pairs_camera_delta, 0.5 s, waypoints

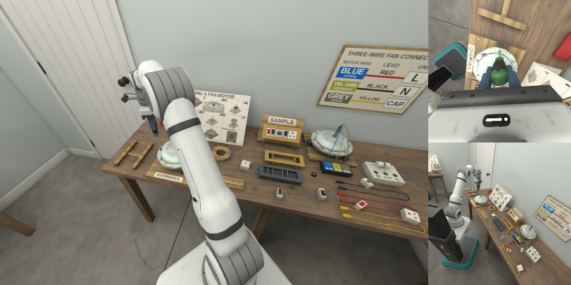R -291 -84 811, -1 73 68, -14 -68 72, 31. Base. Head -35 43. Camera 706, 0 -74 -68

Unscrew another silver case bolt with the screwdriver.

position x=+0 y=+2 z=+4 rotation rx=+0.2 ry=-50.6 rz=-47.3 grip=-9 | base forward=+0 left=+0 turn_left=+0.0 | head pan=+0.2 tilt=+0.0
